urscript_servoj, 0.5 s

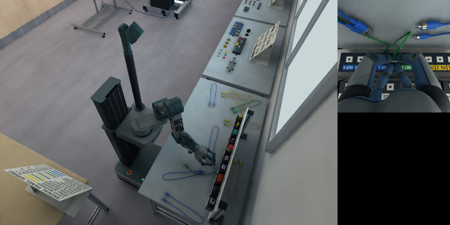R joints -49 87 32 136 -35 -30 -90, 610 -1 80, 81 0 -59, 42 71 57, 11, tips 0 -19 157, 21 0 158, 0 11 153, -12 0 153. Torso joints 580. Base. Camera 589 -611 1385, -27 53 -81, 90 44 -1
servoj([-0.8497, 1.5150, 0.5559, 2.3819, -0.6139, -0.5233, -1.5624])
rq_move(237)
set_thumb([0.000, -0.019, 0.157])
set_index([0.021, 0.000, 0.158])
set_middle([0.000, 0.011, 0.153])
set_ring([-0.012, 0.000, 0.153])
set_torso([0.580])
set_base([0.000, 0.000, 0.0000])

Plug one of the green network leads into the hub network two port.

servoj([-0.8820, 1.5440, 0.5750, 2.3469, -0.6135, -0.5101, -1.5477])
rq_move(236)
set_thumb([0.000, -0.016, 0.156])
set_index([0.014, 0.001, 0.155])
set_middle([0.000, 0.015, 0.155])
set_ring([-0.016, 0.000, 0.155])
set_base([0.000, 0.000, 0.0005])
